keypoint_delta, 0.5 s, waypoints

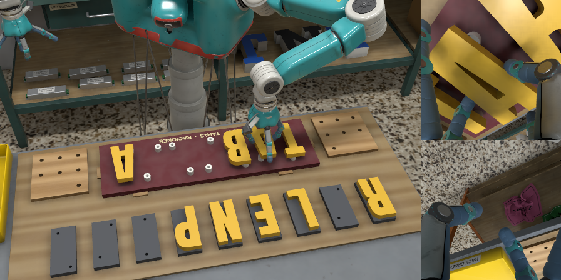R -545 934 1241, 1 100 -3, 51 -3 -86, 30, tips 0 -21 123, 96 0 108, 0 22 123, -96 0 108. L 147 1052 1003, 2 100 -1, -98 2 -18, 45, tips 0 27 122, 79 0 121, 0 -32 123, -75 0 122. Base. Camera 1115, 0 73 69, 100 0 0

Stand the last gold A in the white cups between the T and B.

R500500500498500504503500497t500500500i500500500m500500500r500500500 L500515501515500502486500497t500465476i500500500m500550461r500500500
